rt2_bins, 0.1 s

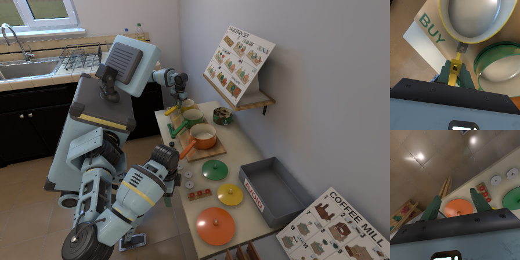R 299 -428 927, 0 0 -100, 41 91 0, 70. L 509 302 867, -18 5 -98, 64 -75 -15, 22. Base. Camera 252 -892 1602, 24 75 -62, 95 -31 -1

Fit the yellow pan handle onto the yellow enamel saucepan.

0 128 128 128 128 128 128 93 128 128 127 128 128 127 254 128 128 128
